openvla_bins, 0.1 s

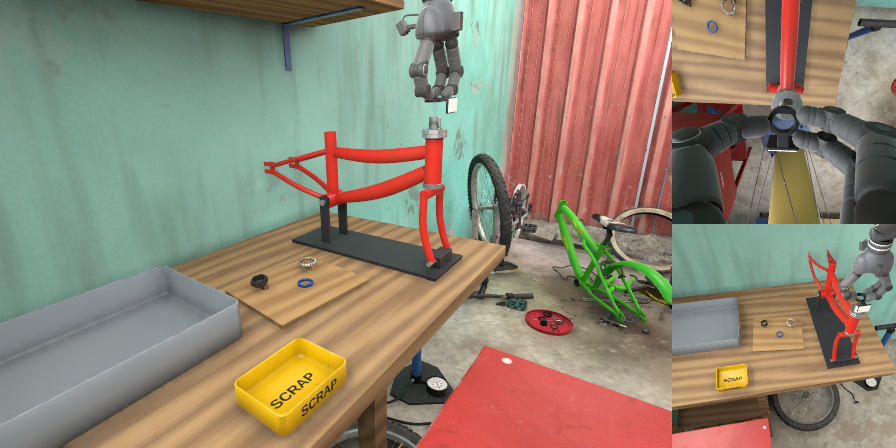R 203 -258 786, 4 95 32, 64 -27 72, 26, tips 0 -27 158, 15 22 160, -15 21 161. Base. Camera 1169, -4 -95 -32

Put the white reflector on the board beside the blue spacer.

117 130 119 127 154 136 19 128 128 128 128 128 128 128 128 128 128 128 128
